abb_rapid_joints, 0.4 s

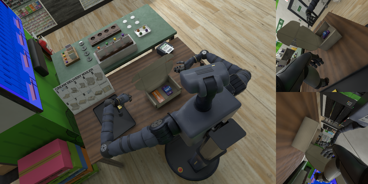R joints 14 48 -19 93 125 -64 -163, 517 -197 964, 73 63 -26, -65 76 0, 62, tips 15 8 124, 21 85 125, 4 85 125, -12 86 121, -27 88 109. L joints 42 69 -54 100 103 -54 -72, 497 302 927, 24 1 -97, -12 99 -2, 49, tips 15 -16 125, 21 -80 125, 4 -82 125, -12 -80 122, -27 -81 110. Torso joints 750. Base. Camera -156 301 2111, 50 -9 -86, -49 -85 -19
T_ROB_R: MoveAbsJ [13.6,47.5,-19.1,93.3,125.3,-64.3,-163.3], vmax, fine, tool0;
T_ROB_R: g_MoveTo 62.2;
T_ROB_R: Set_thumb [14.6,7.9,124.5];
T_ROB_R: Set_index [21.1,85.2,125.2];
T_ROB_R: Set_middle [3.7,85.1,125.5];
T_ROB_R: Set_ring [-12.4,85.9,121.2];
T_ROB_R: Set_little [-27.4,88.0,109.3];
T_ROB_L: MoveAbsJ [42.4,68.7,-54.1,99.8,102.9,-54.3,-72.0], vmax, fine, tool0;
T_ROB_L: g_MoveTo 49.4;
T_ROB_L: Set_thumb [15.3,-16.3,124.6];
T_ROB_L: Set_index [21.3,-79.8,125.5];
T_ROB_L: Set_middle [3.7,-81.8,125.2];
T_ROB_L: Set_ring [-12.3,-79.6,121.8];
T_ROB_L: Set_little [-27.3,-80.9,109.6];
Set_torso [750.4];
Set_base [0.0,0.0,0.0];

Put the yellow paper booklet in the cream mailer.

T_ROB_R: MoveAbsJ [13.7,47.5,-19.2,93.4,125.3,-64.3,-163.2], vmax, fine, tool0;
T_ROB_R: g_MoveTo 62.5;
T_ROB_R: Set_thumb [14.6,7.8,124.5];
T_ROB_R: Set_index [21.1,85.4,125.2];
T_ROB_R: Set_middle [3.7,85.3,125.5];
T_ROB_R: Set_ring [-12.4,86.1,121.2];
T_ROB_R: Set_little [-27.4,87.5,109.2];
T_ROB_L: MoveAbsJ [52.5,51.3,-55.0,64.7,103.4,-65.9,-87.0], vmax, fine, tool0;
T_ROB_L: g_MoveTo 42.7;
T_ROB_L: Set_thumb [15.2,-21.5,124.1];
T_ROB_L: Set_index [21.3,-76.4,125.5];
T_ROB_L: Set_middle [3.7,-78.7,125.3];
T_ROB_L: Set_ring [-12.3,-77.3,121.8];
T_ROB_L: Set_little [-27.1,-78.9,109.0];
Set_torso [749.6];
Set_base [0.1,0.0,0.0];
